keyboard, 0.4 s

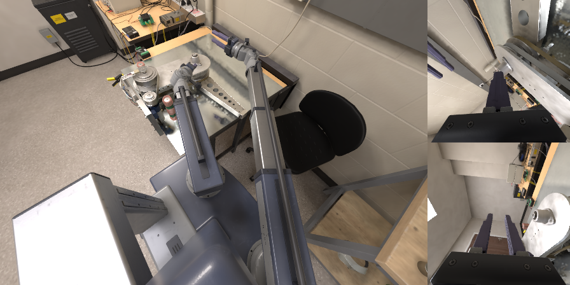R 3 421 834, -77 -9 64, -7 100 6, 28. L -106 529 749, 20 37 91, -56 81 -20, 0. Camera 1475, 0 89 45, 100 0 0

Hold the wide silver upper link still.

R> f39 L> f40
